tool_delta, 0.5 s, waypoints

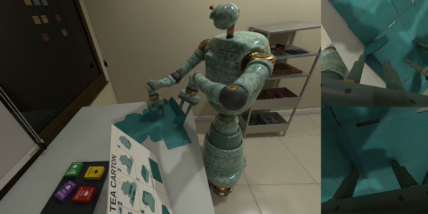R -93 614 836, 9 95 -31, 96 0 28, 70. L 74 530 749, -36 93 -3, -76 -27 60, 38. Base. Camera 631, -7 54 84, 99 13 0

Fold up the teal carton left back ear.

R503501509499500501501 L611499528525470534500 B500500500
